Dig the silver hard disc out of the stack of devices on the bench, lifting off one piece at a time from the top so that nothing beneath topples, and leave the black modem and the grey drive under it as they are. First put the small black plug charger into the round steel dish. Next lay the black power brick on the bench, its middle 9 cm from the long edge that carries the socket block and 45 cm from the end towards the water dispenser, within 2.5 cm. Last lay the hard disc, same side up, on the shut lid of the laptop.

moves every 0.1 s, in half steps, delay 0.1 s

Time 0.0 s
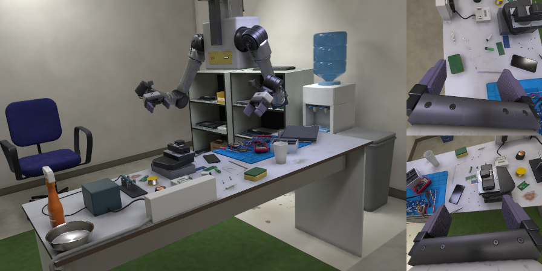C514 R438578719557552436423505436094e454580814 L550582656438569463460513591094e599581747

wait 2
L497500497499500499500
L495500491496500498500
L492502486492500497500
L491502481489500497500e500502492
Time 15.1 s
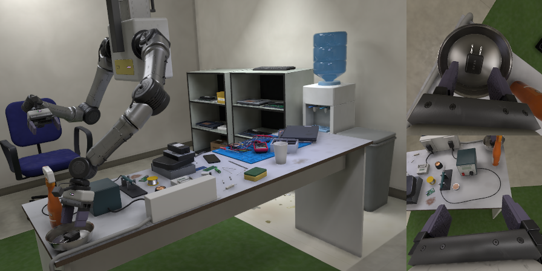C514 R320579634557555439428498431094e336579728 L386632512479591464413500550055e453541552

R490512507495482521500 L530432541500526500500
R491512508496482520500 L531438539500534500500
R491512508496482520500 L531440539500538500500
R490512507496482520500 L528442545500538500500
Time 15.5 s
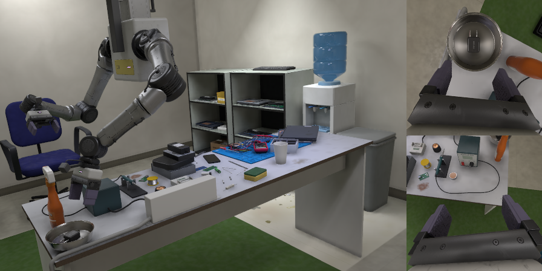C514 R318582636556562445439486422094e333577729 L392617521473591468425501566080e469529548

R490512507496482520500 L524444549501538501500
R490512507495482521500 L513450556503536500500
R491512508495482521500 L500454562501536499500
R488512508496482520500 L489462568500538500500
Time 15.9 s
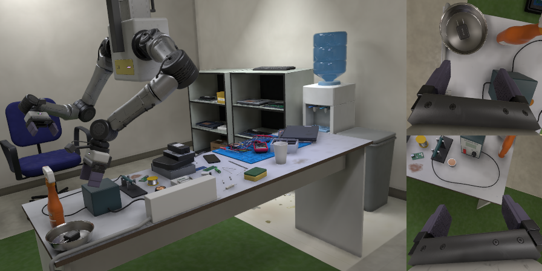C514 R316584638553568450453474415094e329575730 L396605532465591477446500584080e480519548

R488512508496482520500 L480470570501538501500
R490512507496484523500 L470476571501536501500e492490494
R490512507496484523500 L465482571500536500500
R490512507496482520500 L459486568500536500500
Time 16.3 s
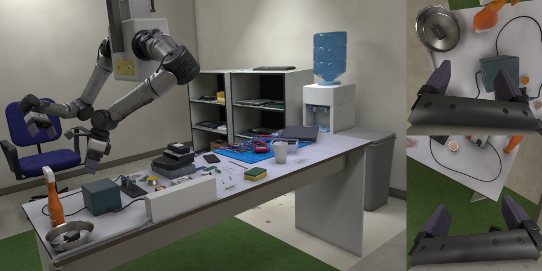C514 R314587639547575454469465411094e327573731 L391599547460591488471500596080e481516548

R490512507496482520500 L456490568500538500500
R488510508496482520500 L454494565501538501500
R490510507496482520500 L449496563501536501500
R490512507495482521500 L445496559500536500500
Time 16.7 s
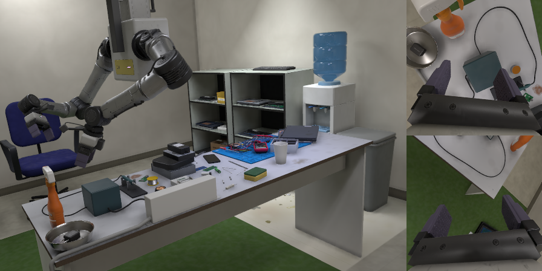C514 R312590641542581458488460409094e324571733 L382597562458591500499500600080e475519547

R490512507495482521500 L444498557500536500500
R488512508496482520500 L441502554500536500500e434516493
R487512507496482520500 L441502552500536500500e429512494
R488512505496482520500 L439502549500536500500e427512497
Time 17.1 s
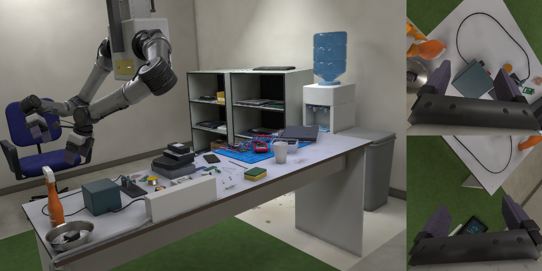C514 R309592642535585461507456410094e322570735 L369597574459591511527500596080e462523545

R488510505495484521500 L437504547500536500500
R490510507495484521500 L436504546501536501500
R490510507496482520500 L437506544501536501500
R491510505497484517500 L435506541500536500500
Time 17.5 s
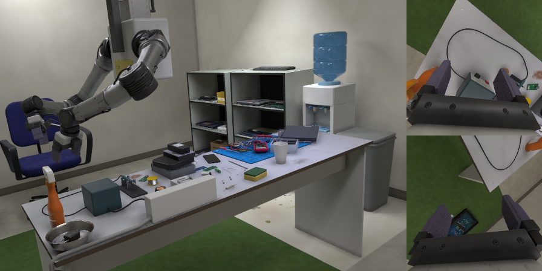C514 R307595644526589462525456414094e321569737 L356598584463590522552500585080e446526545

R490508504497486517500 L433506540500536500500
R491508505498488513500 L432508538500536500500
R494506503498492510500 L433508537500536500500
L435508536500536500500
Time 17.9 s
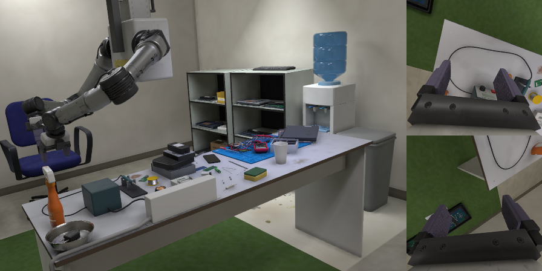C514 R305597644519591462539458418094e320568739 L339600594472590532576500565080e424530550

L436508534499536501500
R500500500500500500500 L445508529499530501500
L455506522500524500500e447502528
L475504512500514500500
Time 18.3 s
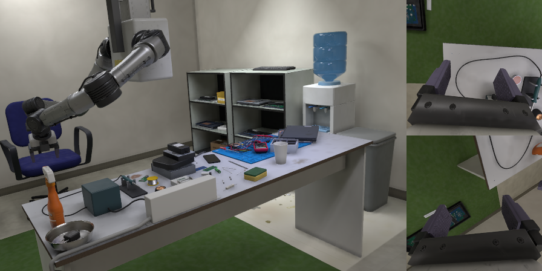C514 R305597645519591462540458419094e320568739 L328601600479590537588500548080e412532556

hold
hold
hold
B499500500
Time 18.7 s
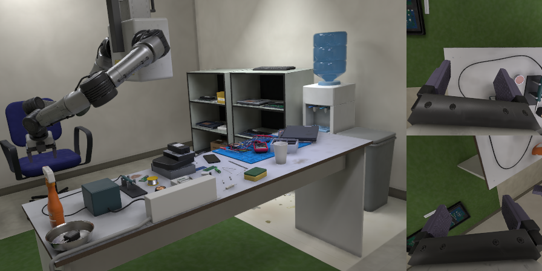C514 R305597644519591462540458419094e320568739 L326601601481590538590500544080e408531558

B496500501
R501500501 B490500502
B482500503
B474500504
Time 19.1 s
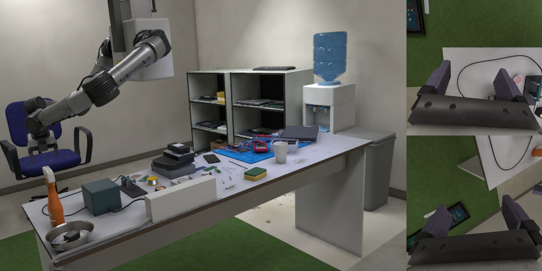C514 R307596646519591462540458419094e321568740 L329601602480590538589501545080e410531559

B467500506
B461500507
B455500508
B449501509
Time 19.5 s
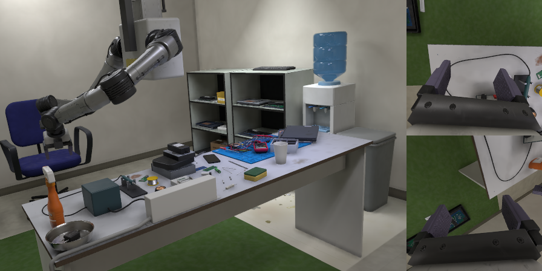C514 R320597653520591463542458420094e332568746 L343601609480590538588500547080e423531567

L503500503 B444502510
B440502510
B436502511
B433503512
